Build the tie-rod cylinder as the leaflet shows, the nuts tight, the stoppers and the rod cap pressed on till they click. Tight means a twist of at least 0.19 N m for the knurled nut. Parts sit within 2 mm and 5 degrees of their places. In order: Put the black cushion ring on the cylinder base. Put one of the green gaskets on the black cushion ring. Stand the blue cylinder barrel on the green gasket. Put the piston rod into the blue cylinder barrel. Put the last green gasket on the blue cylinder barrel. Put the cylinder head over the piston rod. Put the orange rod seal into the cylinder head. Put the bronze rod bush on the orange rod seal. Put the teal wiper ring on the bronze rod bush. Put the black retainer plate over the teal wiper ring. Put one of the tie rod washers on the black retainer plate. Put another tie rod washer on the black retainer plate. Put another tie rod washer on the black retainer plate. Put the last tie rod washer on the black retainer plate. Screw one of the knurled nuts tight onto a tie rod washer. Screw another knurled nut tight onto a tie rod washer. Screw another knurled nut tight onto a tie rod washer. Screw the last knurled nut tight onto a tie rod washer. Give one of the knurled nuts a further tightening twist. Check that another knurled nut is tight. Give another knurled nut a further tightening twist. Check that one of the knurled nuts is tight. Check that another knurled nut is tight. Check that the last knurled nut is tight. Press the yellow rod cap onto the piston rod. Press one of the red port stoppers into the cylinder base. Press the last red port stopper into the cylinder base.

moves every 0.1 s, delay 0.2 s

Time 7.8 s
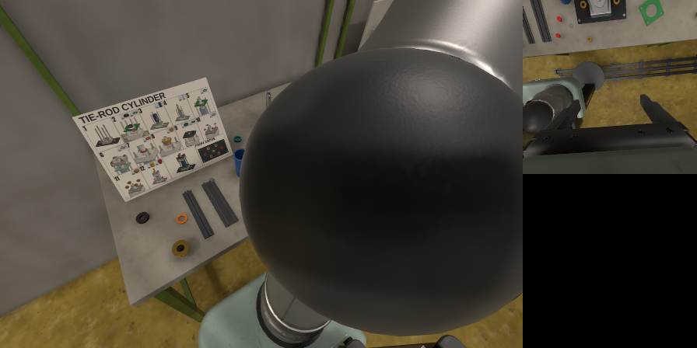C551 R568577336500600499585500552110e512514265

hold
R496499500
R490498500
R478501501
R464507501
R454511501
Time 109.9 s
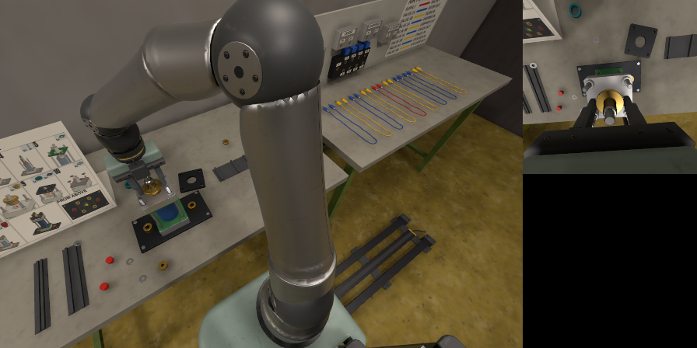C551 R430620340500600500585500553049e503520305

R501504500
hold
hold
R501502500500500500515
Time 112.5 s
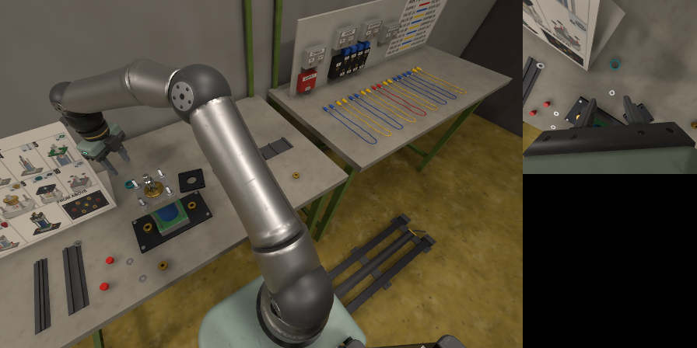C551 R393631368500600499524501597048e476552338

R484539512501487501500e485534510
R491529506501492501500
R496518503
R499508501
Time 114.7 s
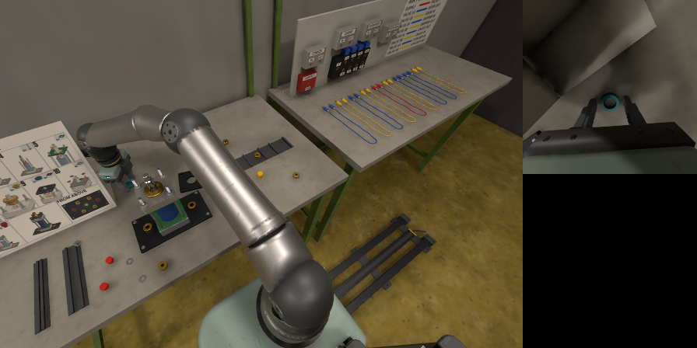C551 R383664375500600500496500600048e463576345

R500500500500500500467
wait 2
R500496500
R500491500
R501483500
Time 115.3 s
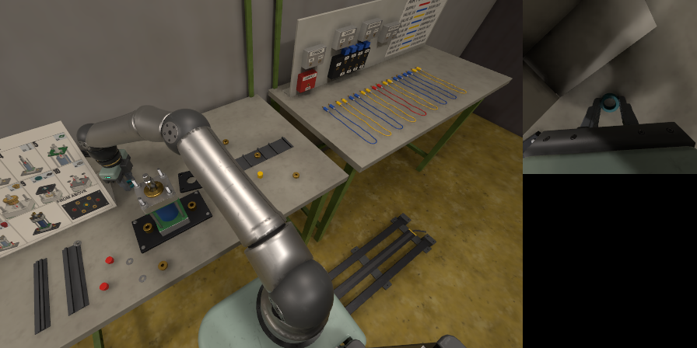C551 R383665375500600500496500600033e463576345

R500478500
R500480500
R500486499
R500492500
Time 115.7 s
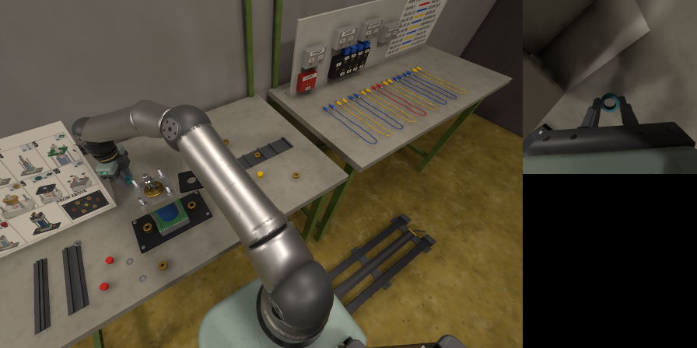C551 R383658375500600501496499600033e464573344

hold
hold
hold
R502494498
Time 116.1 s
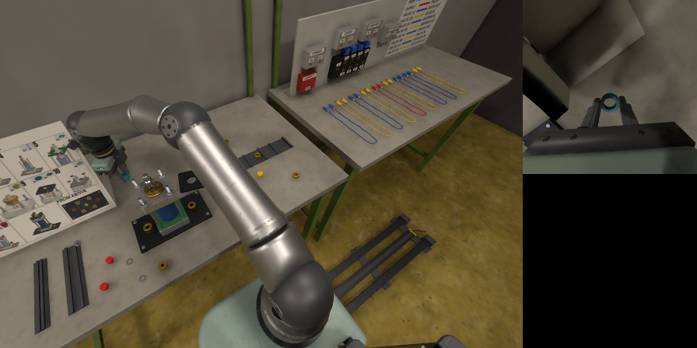C551 R383654375500600500496500600033e465571343

R505486496500501500500
R512475492500505500500
R518466487500510500500e521468495
R524461482499513500500
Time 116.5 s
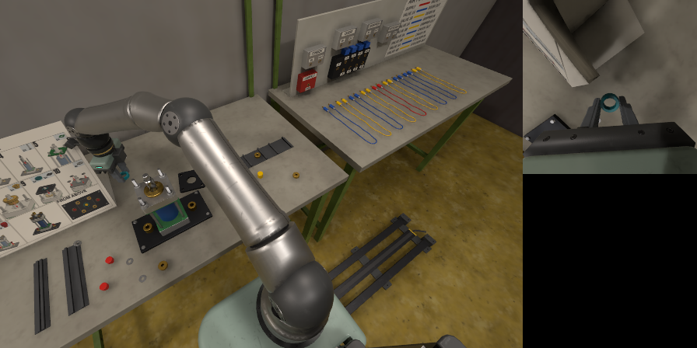C551 R385650374500600501498499600033e466569343

R528460480499515499500
R529459478499516499500
R530460477500517500500
R531462478500517500500
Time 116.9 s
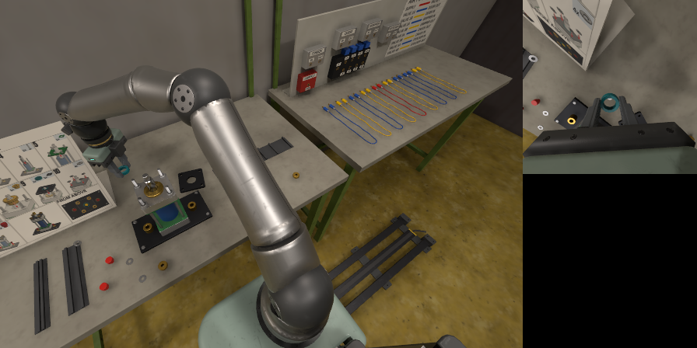C551 R395633366500600501518499598033e477552339

R531462477499516499500
R532463476499516499500
R533464476499517500500e531469468
R535466475499517500500
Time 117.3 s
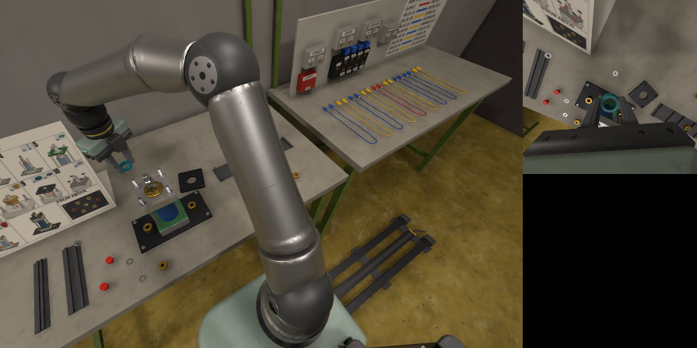C551 R409616356500600501542499591033e489535327

R535470475499516499500
R532480475500513499500
R528492479500509500500
R518503487499505500500
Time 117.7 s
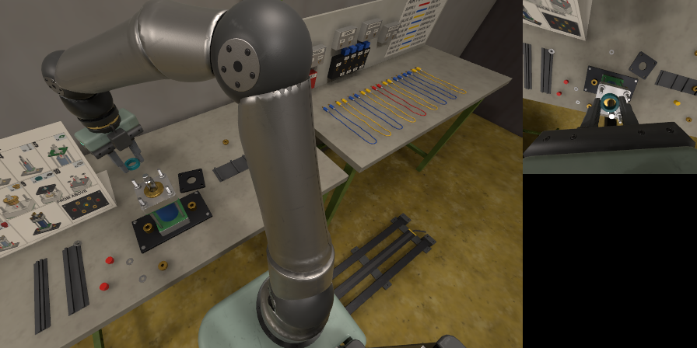C551 R424602345500600501563499578033e502522310

R508509494
R502508499
hold
hold
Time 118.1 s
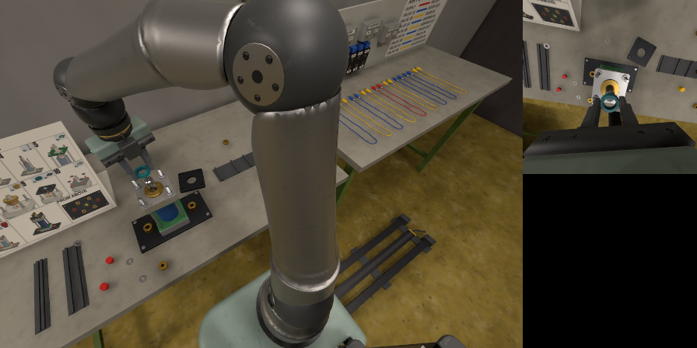C551 R430604340500600500568500574033e507518300

hold
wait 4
R500502501
R500505501
R500509500
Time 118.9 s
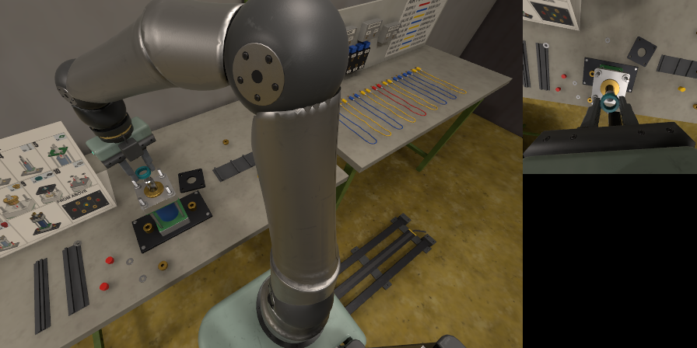C551 R430604340500600500568500574033e507518300

R500513500
R500513500
R500510500
R500510500
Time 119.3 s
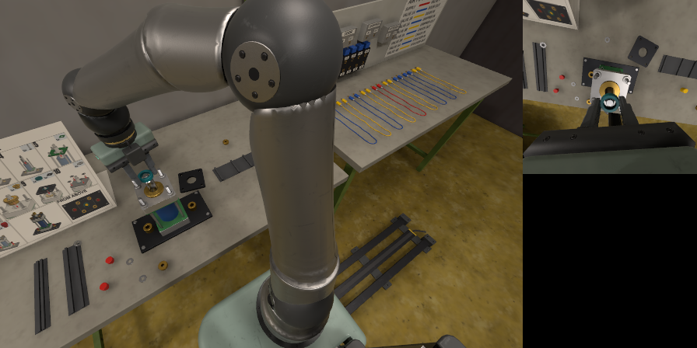C551 R431609340500600500568500574033e507518302

R500512500
R500517500
R500520500
R500516500
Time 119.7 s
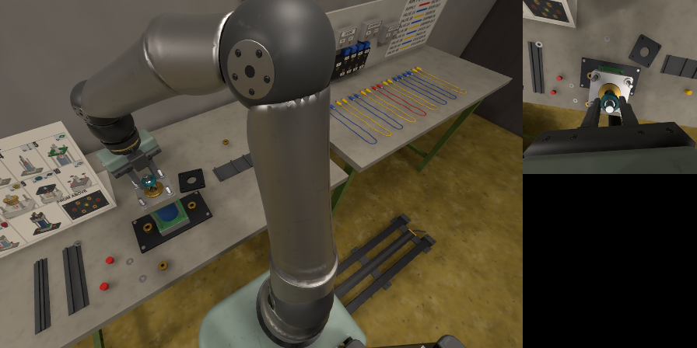C551 R430614340500600500568500574033e506519304

R500510500
R500505500
R500503500
R500502500
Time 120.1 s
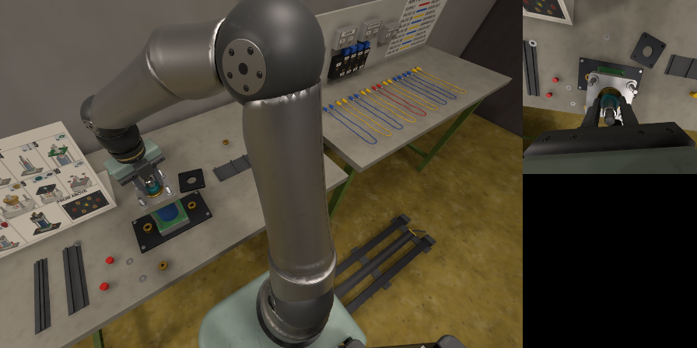C551 R430620340500600500568500574033e504520307

hold
hold
R500502500500500500514
R500502500500500500508
hold
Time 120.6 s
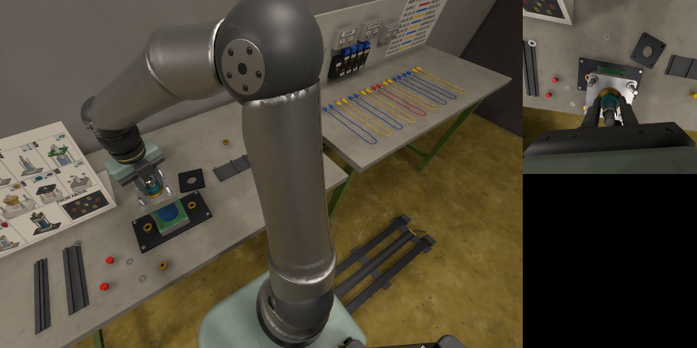C551 R430620340500600500568500574037e504520307

hold
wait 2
R500494500
R500485500
R500471500500501500500
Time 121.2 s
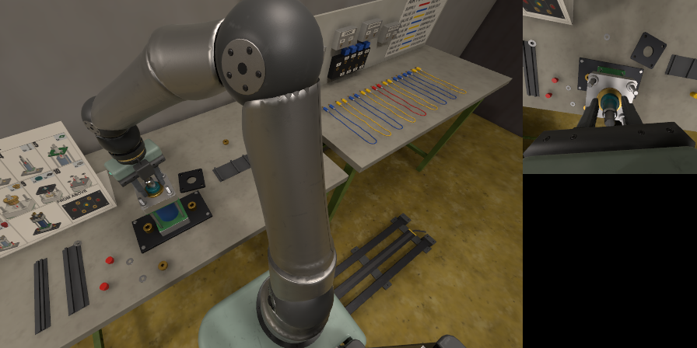C551 R430620340500600500568500574041e504520307

R500460503500502500500
R502457510500504500500e508496490
R504463520500507500500
R506483531500509500500
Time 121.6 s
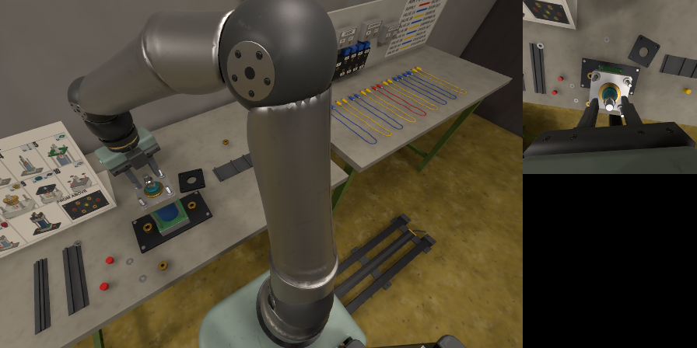C551 R430609340500600500569500573041e506518302

R507505539500509500540
R508523542500510500540
R508534540500511500540
R506540534500510500527
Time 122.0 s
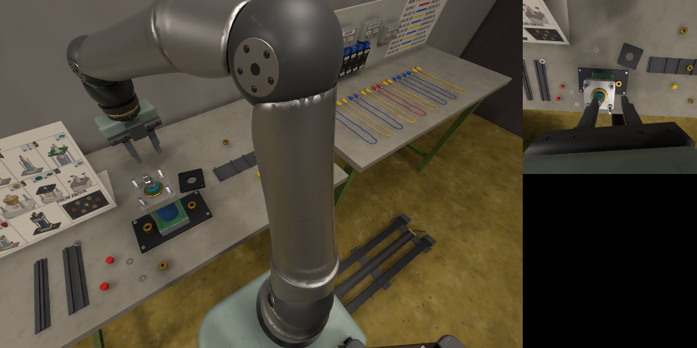C551 R433601353500600500577500564045e507519306

R505544531500510500500
R505546527501510500500
R504547524501510500500e493518528
R504549520500511500500e493520528
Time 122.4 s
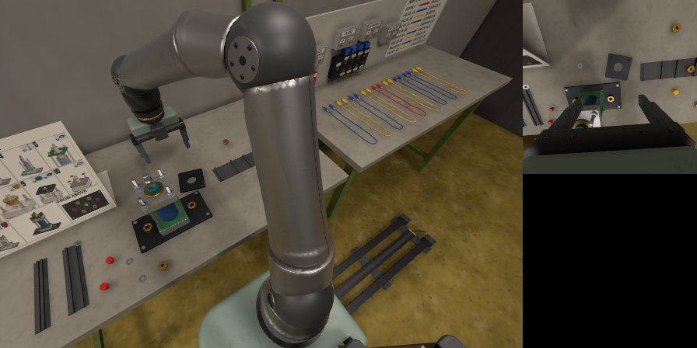C551 R436617368500600500586500551103e504526319

R504551517500511501500e491520525
R502548511501509501500e489518521
R501543507501507500500e489517518
R501532504
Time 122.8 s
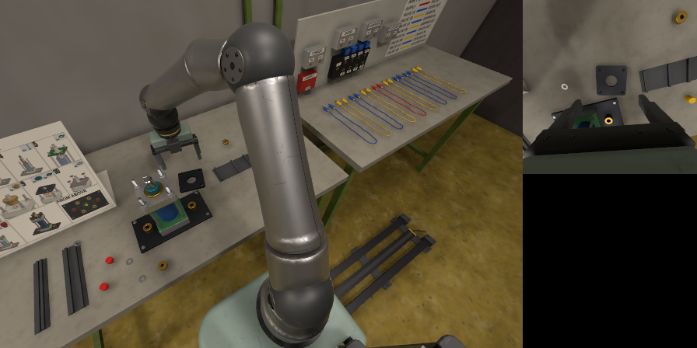C551 R438639378500600500593500536103e501534331

R500520502500501500500
R500509500
hold
hold
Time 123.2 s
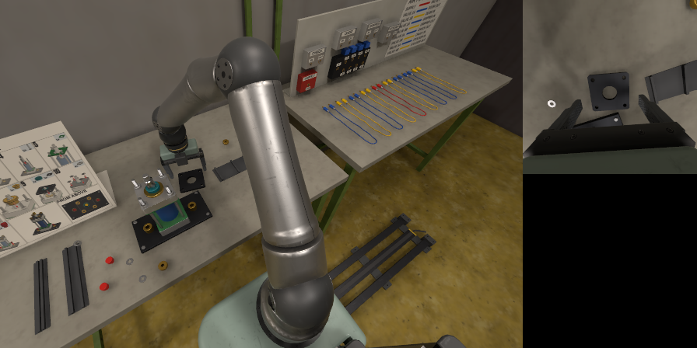C551 R438654380500600500595500530103e497541338

hold
hold
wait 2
R500506500
R500512500
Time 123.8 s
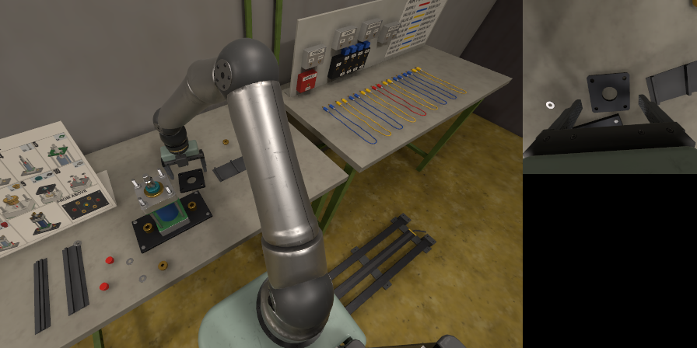C551 R438654380500600500595500530103e497541338

R499518500
R499520500500501500500
R500516500
R500509500
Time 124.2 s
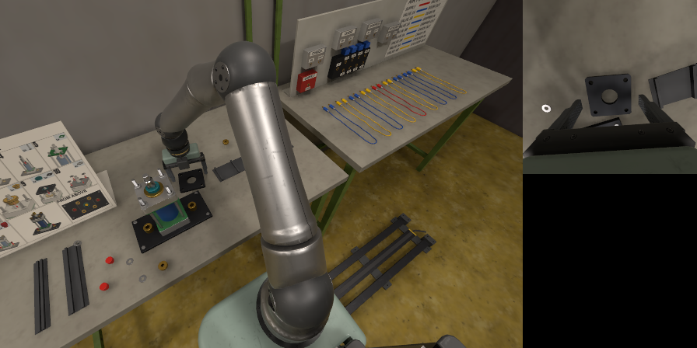C551 R438659380500600500595500530103e495543340

R500505500
R500503500
R500502500
hold
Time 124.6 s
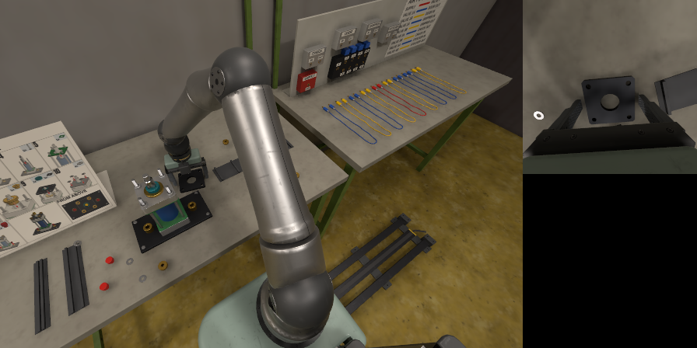C551 R438664380500600500596500529103e494545341

R500501500
R500500500500500500460
R500500500500500500460
R500500500500500500460
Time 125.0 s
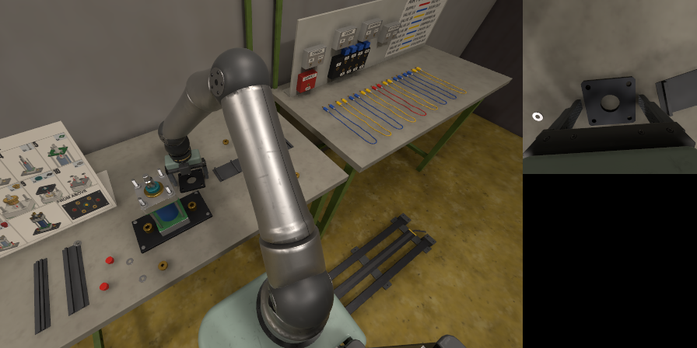C551 R438665380500600500596500529103e494546341

R500500500500500500490
R500499500500500500490
R500496500500500500490
R500491500
R500482500
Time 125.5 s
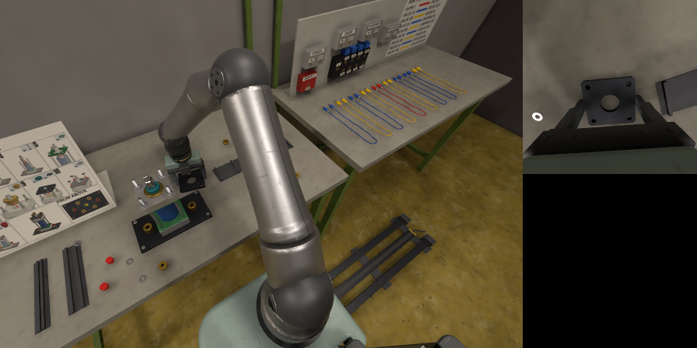C551 R438665380500600500596500529090e494546341

R500476500
R500477500
R500484500
R500492500
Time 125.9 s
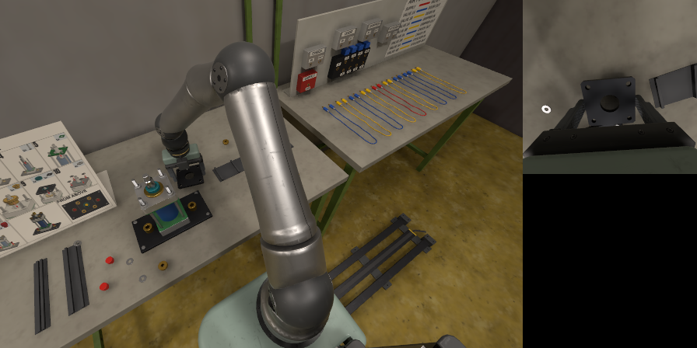C551 R438657380500600500596500529090e495542339

hold
hold
R500491500
R500482499
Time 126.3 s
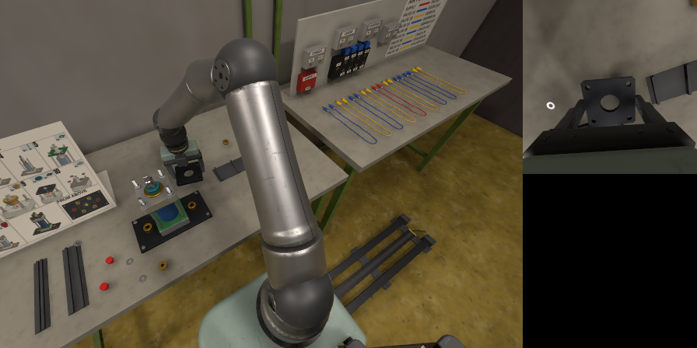C551 R438654380500600500596500529090e496541337

R500468499500499500500
R499457498500498500500e512485485
R499449495500496500500e514482482
R499445493500495500500
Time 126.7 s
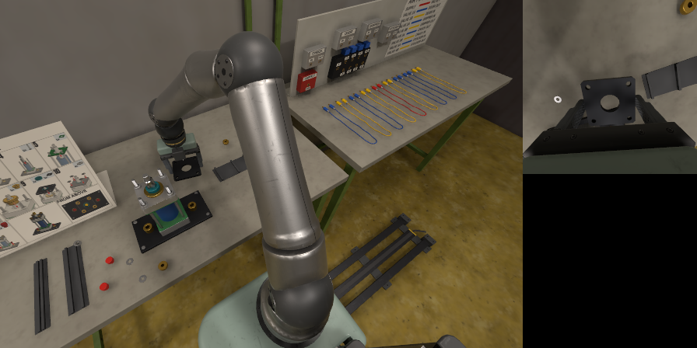C551 R438644379500600500595500530090e498537334

R498444489500495500500
R497446484500494500500
R496448480500494500500
R495451475500495500500
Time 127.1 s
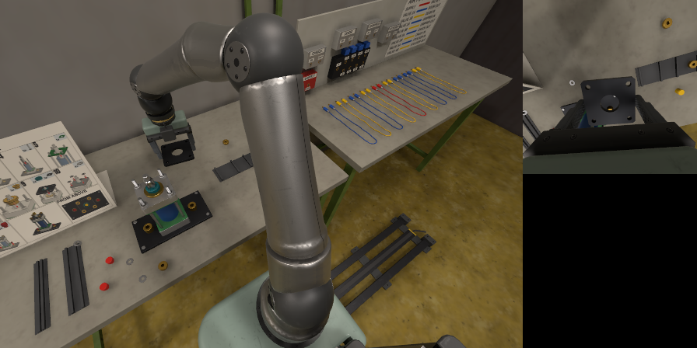C551 R437621375500600500593500537090e503529325

R494455469500495500500
R492460463500494500500
R491470457500494500500
R490482452500495500500
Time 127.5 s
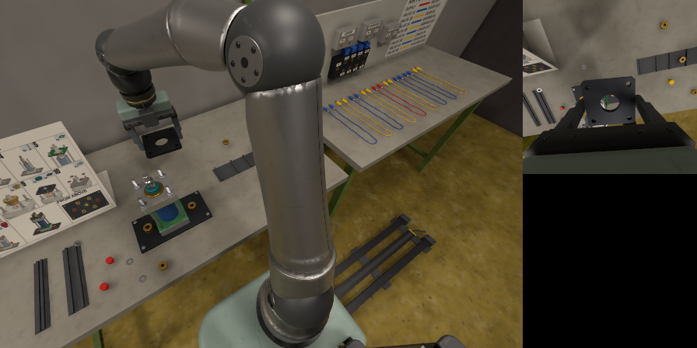C551 R435600363500600501589500545090e506522312

R491501454500495500500
R492519462500496500500
R496532478
R499535491500499500500e497504511
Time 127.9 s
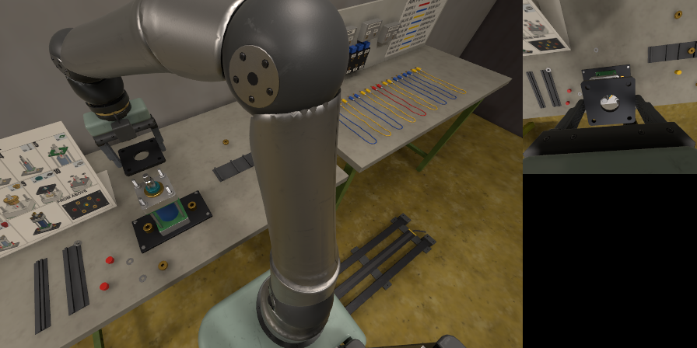C551 R431597344500600501585500552090e507518299

R500529498
R500518500
R500508500
hold
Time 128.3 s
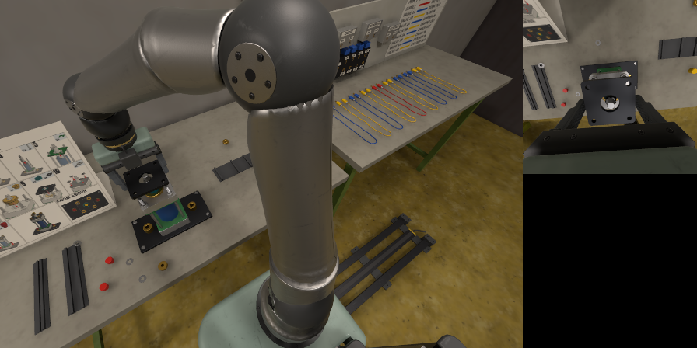C551 R430611340500600501585500553090e506518301

hold
hold
hold
hold
hold
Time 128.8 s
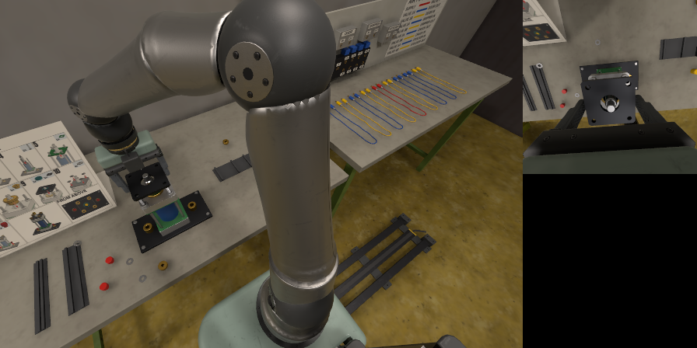C551 R430612340500600501585500553090e505519302

R500500500
R500502500
R500505500
R500506499
R500507499
R500508500
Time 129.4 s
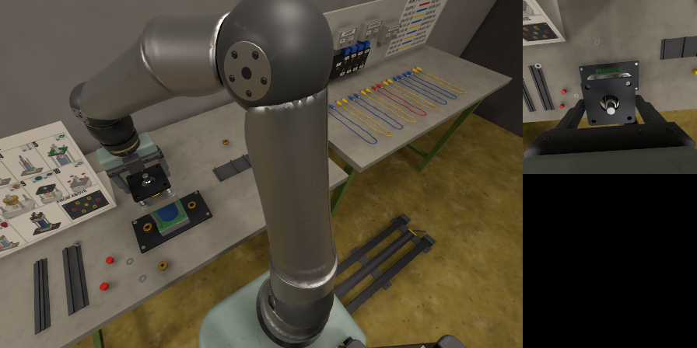C551 R430614340500600501585500553090e505519303

R500509500
R500507500
R500506500
R500508500
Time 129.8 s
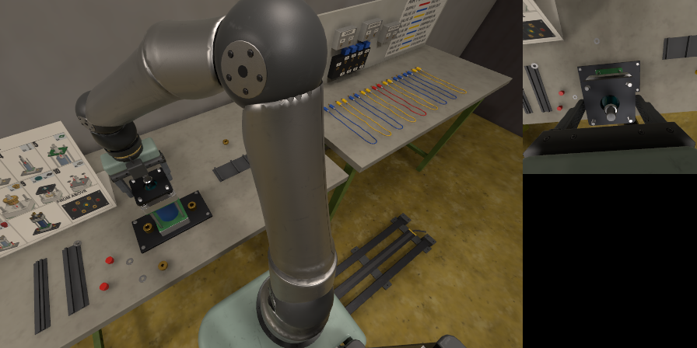C551 R430617340500600501585499553090e504520305

R500509500
R500510500
R500504500
R500500499500500500500
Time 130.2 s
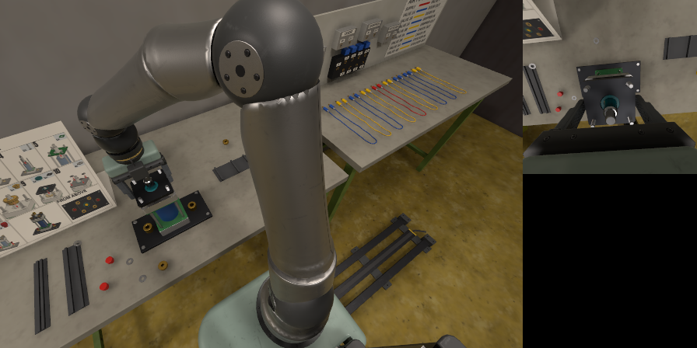C551 R430620340500600501585499553090e504520305

hold
hold
R500502500500500500514
R500502500500500500507
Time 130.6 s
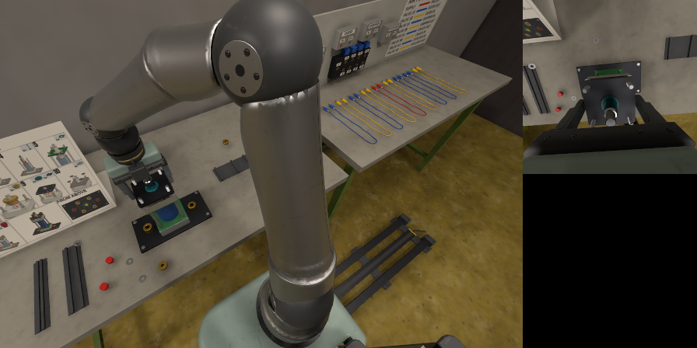C551 R430620340500600501585500553090e504520306

R500501500
hold
hold
hold
R500493500
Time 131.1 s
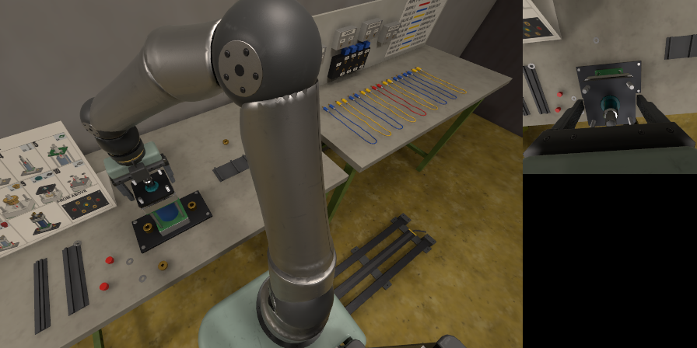C551 R430621340500600501585500553097e503520306

R500484500
R500474499
R502467497
R508471484499499500500
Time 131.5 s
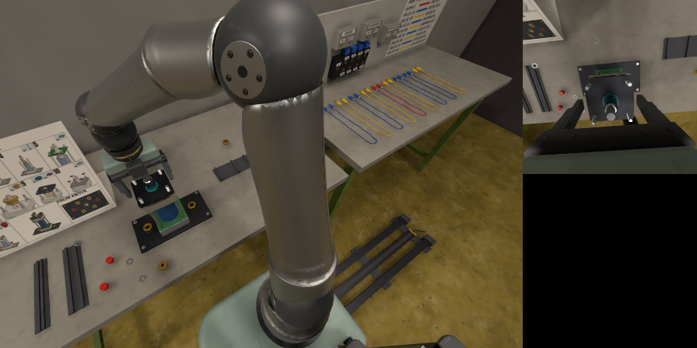C551 R430616340500600501585500553097e504520304

R512480469499497500500
R512492456500496500500
R507504450500495500460
R496517452500494499460
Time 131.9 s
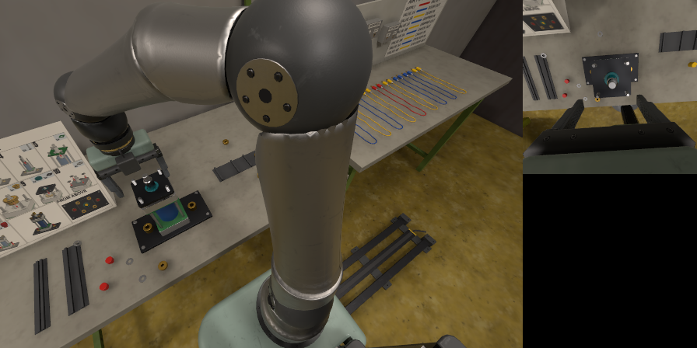C551 R433605330499600501583500555097e508516292

R484526459500495499460
R474533470499495500475
R468537479499494500500
R466541487499494500500
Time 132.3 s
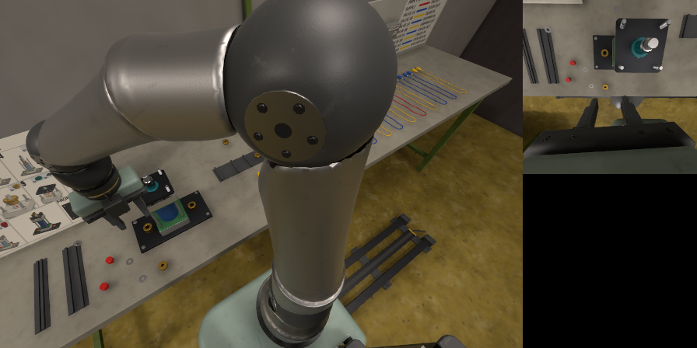C551 R430613311500600501579499562032e509515284

R466543492500495500500
R469545497500495500500
R472546501500495501500e460527531
R479546502500495501500e465527525
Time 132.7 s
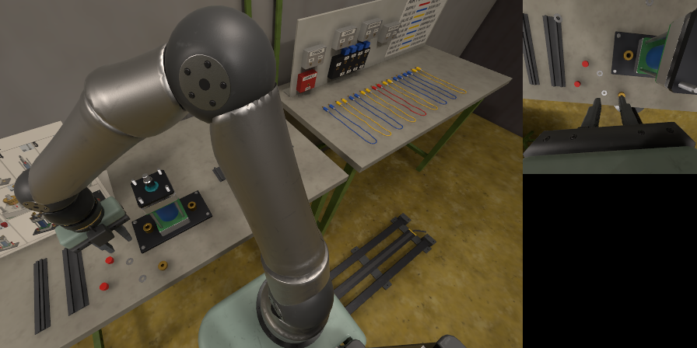C551 R415632305501600500573499568031e493522304

R486544503500496501500
R492533502
R497520502
R499509501
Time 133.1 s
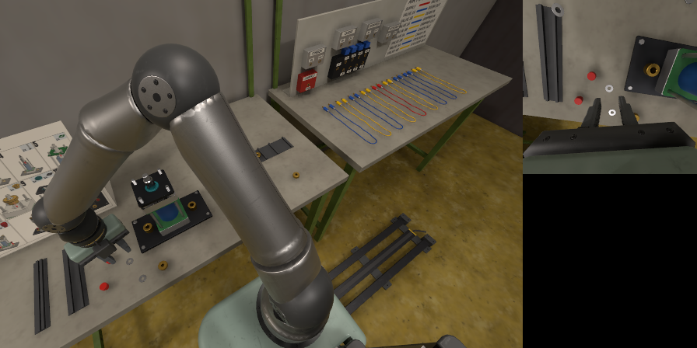C551 R407651306501600500568500573031e477534315

R500503501
hold
hold
R500500500500499500500
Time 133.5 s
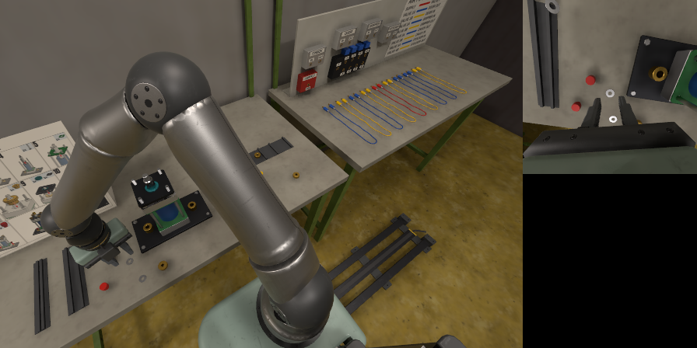C551 R406655306500600500568500573031e474536316

hold
hold
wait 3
R500506500
R499512501
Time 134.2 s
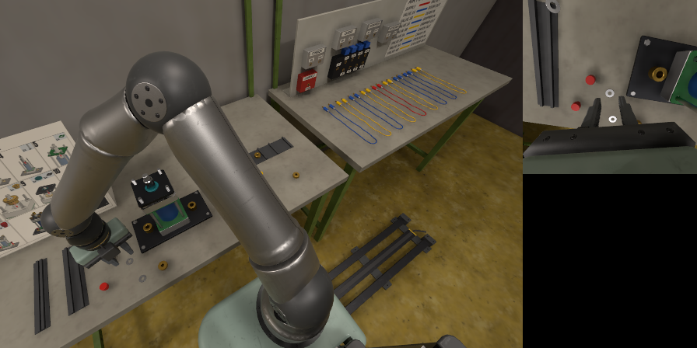C551 R406655306500600500568500574031e474536316

R499518501
R499520501
R500515500
R500509500
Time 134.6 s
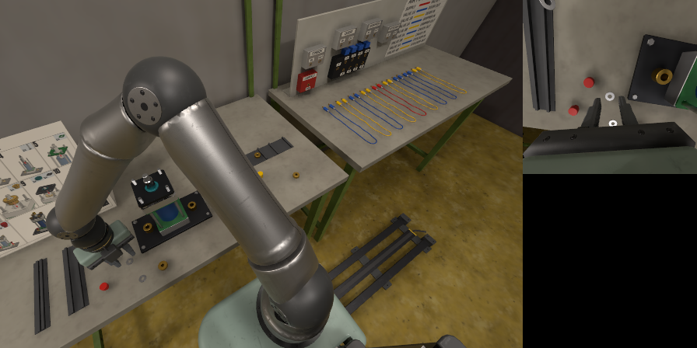C551 R406660306500600500568500574031e471539317

R500505501
R500503500
R500502500
hold
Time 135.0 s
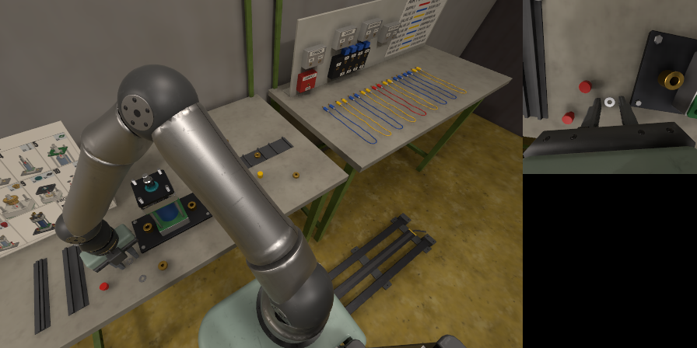C551 R406665307500600500568500574031e468541318

R500502499500500500484
hold
hold
hold
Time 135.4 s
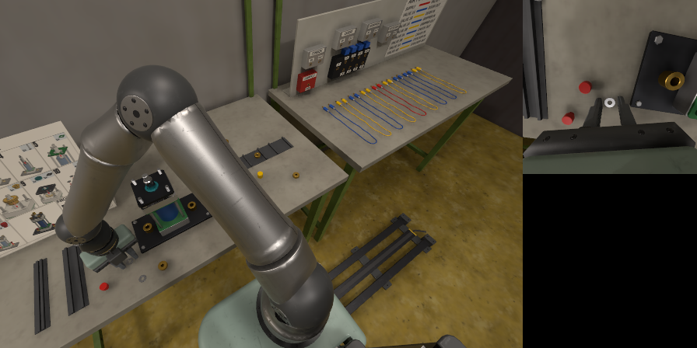C551 R406665307500600500568500574019e468541318

hold
R501498500
R501493500
R500484500
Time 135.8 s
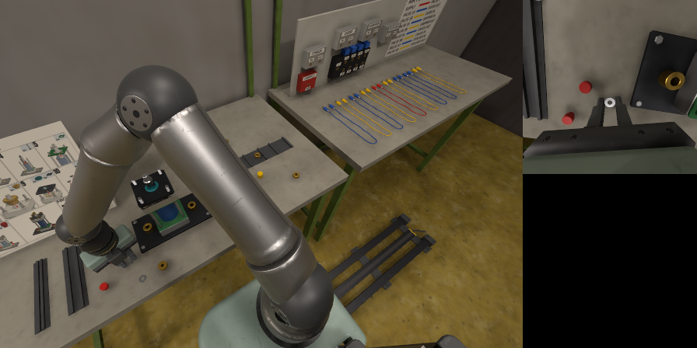C551 R406665307500600500568500574019e468541318

R500478500
R500480500e511492500
R500486500
R500493500
